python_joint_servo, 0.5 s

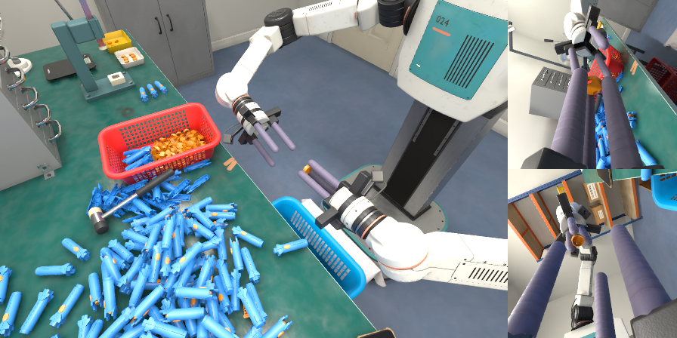R joints 59 54 112 94 132 62 -38, 621 -75 935, 1 98 -21, 47 -19 -87, 60. L joints 49 48 122 97 134 56 -157, 608 21 949, 3 -100 -4, -55 2 -83, 21. Torso joints 670. Camera 933 309 1439, -34 -56 -75, -84 54 -2
right.servo_j([1.032, 0.938, 1.957, 1.637, 2.302, 1.084, -0.671])
right.gripper.move(0.060)
left.servo_j([0.847, 0.834, 2.128, 1.688, 2.343, 0.976, -2.746])
left.gripper.move(0.021)
torso.move(0.670)

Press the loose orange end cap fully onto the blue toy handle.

right.servo_j([1.263, 0.843, 1.767, 1.684, 1.919, 0.952, -0.337])
left.servo_j([0.881, 1.114, 2.140, 1.855, 2.208, 0.904, -2.739])
left.gripper.move(0.000)
